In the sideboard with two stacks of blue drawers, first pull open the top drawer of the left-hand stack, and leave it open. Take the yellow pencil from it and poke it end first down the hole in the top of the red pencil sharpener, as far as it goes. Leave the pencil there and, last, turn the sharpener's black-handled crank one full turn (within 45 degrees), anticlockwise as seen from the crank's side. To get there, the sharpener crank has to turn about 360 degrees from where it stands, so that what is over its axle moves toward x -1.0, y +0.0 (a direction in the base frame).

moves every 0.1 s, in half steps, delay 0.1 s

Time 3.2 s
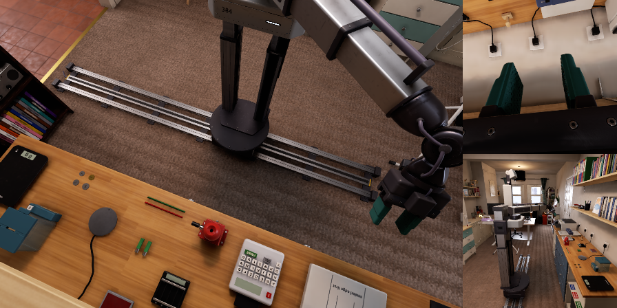C567 R587627265477577440593500465046e587589317

R500558500e499548496
R500562500e499548494
R500560500e499548496
R500558500e500548498
R500558500e500548498
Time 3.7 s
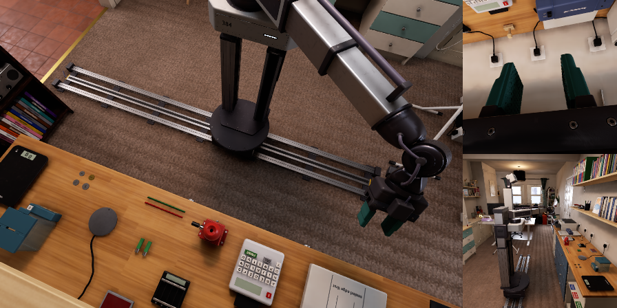C567 R587641265478578441593500464046e587601316

R500556500e500548498
R500556500e500548500
R500556500e500548500
R500560500e500548498
R500556500e500548498
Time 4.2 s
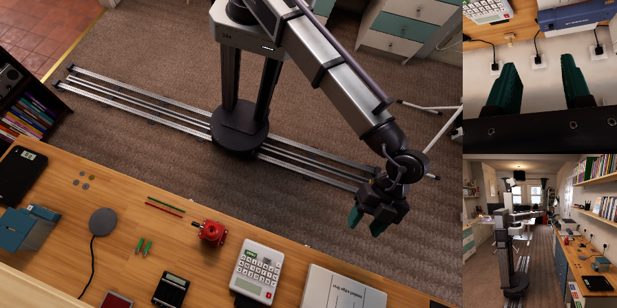C567 R587653265478578441593500465046e587614316

R500556500e500548500
R502556500e500548500
R500558500e500548498
R500558500e500548498
R500560500e500548498
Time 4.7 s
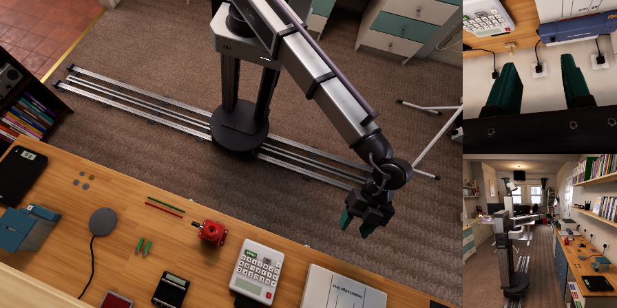C567 R587666265478578441593500464046e587626316

R500556500e500548500
R500556500e500548500
R500556500e500548500
R500558500e500548498
R500558500e500548498
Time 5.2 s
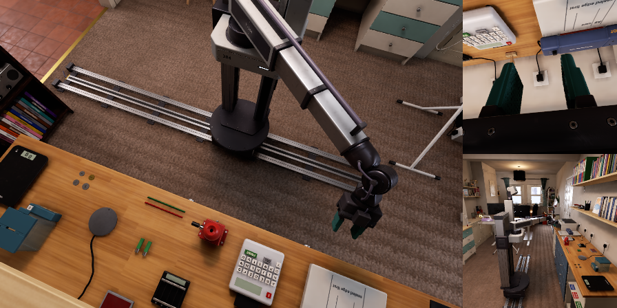C567 R587678265478578441593500465046e587639316

R500558500e500548498
R500556500e500548500
R500556500e500548500
R500558500e500548500
R500558500e500548498
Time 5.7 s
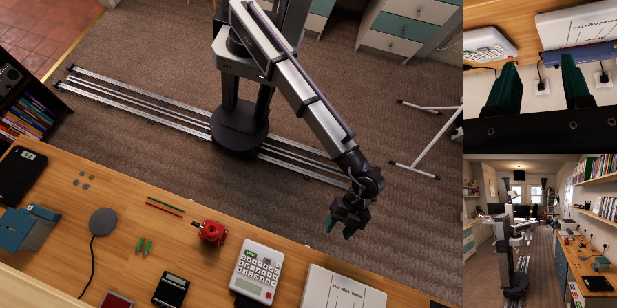C567 R587690265478578441593500465046e587651316

R500558500e500548498
R500556500e500548500
R500558500e500548500
R500558500e500548500
R500558500e500548498
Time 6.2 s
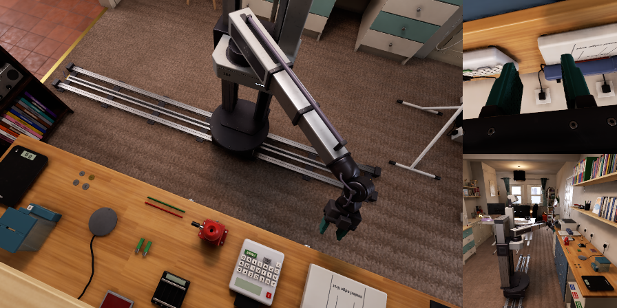C567 R587703265478578441593500465046e587664316

R500556500e500548500
R500554500e500548500
R500548500e501548504
R500542500e503546504
R500534500e501536504
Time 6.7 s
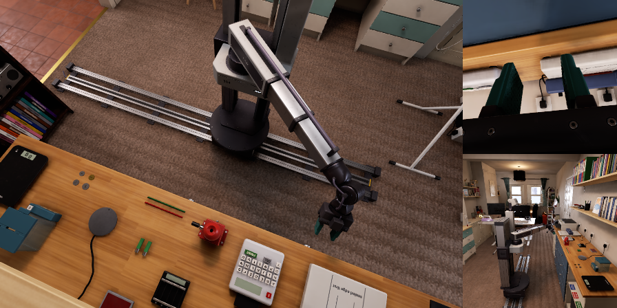C567 R587715265478577440594500465046e587676316

R500524500e500524502
R500514500e500514500
hold
R500502500
hold
